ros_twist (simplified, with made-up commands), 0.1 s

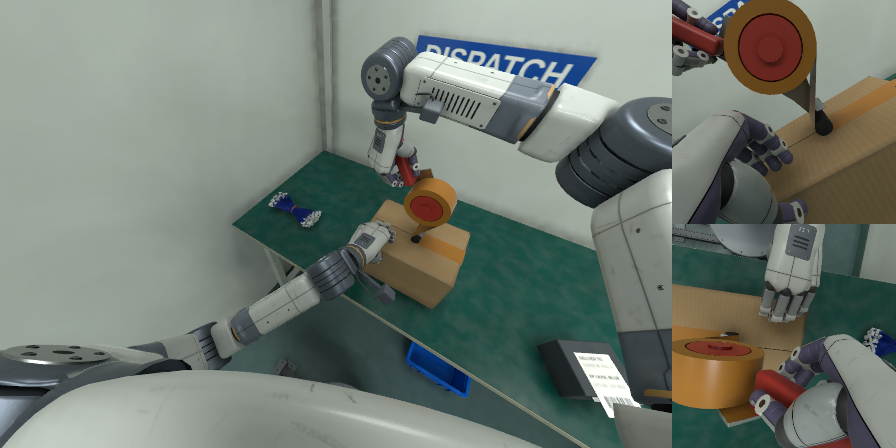R 581 -68 341, 43 -62 -66, -43 50 -75, 6, tips 39 40 118, 24 69 125, 7 52 116, -14 26 89, -17 23 77. L 473 -49 172, 42 -32 -85, -79 32 -52, 36, tips 15 -21 125, 21 -72 125, 4 -72 125, -13 -74 121, -27 -75 109. Base. Camera 125 15 664, 63 12 -77, 19 -98 0

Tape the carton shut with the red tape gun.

right_twist: {linear: {x: -0.047, y: -0.159, z: -0.001}, angular: {x: -0.03, y: 0.00, z: -0.18}}
right_gripper: {position: 0.000}
right_thumb: {thumb_x: 0.000, thumb_y: 0.000, thumb_z: 0.000}
right_index: {index_x: 0.000, index_y: 0.000, index_z: 0.000}
right_middle: {middle_x: 0.000, middle_y: 0.000, middle_z: 0.000}
right_ring: {ring_x: 0.000, ring_y: 0.000, ring_z: 0.000}
right_little: {little_x: 0.000, little_y: 0.000, little_z: 0.000}
left_twist: {linear: {x: -0.043, y: -0.146, z: -0.003}, angular: {x: 0.00, y: 0.00, z: -0.20}}
left_gripper: {position: 0.036}
left_thumb: {thumb_x: 0.000, thumb_y: 0.000, thumb_z: 0.000}
left_index: {index_x: 0.000, index_y: 0.000, index_z: 0.000}
left_middle: {middle_x: 0.000, middle_y: 0.000, middle_z: 0.000}
left_ring: {ring_x: 0.000, ring_y: 0.000, ring_z: 0.000}
left_little: {little_x: 0.000, little_y: 0.000, little_z: 0.000}
cmd_vel: {linear: {x: 0.034, y: 0.061}, angular: {z: 0.20}}
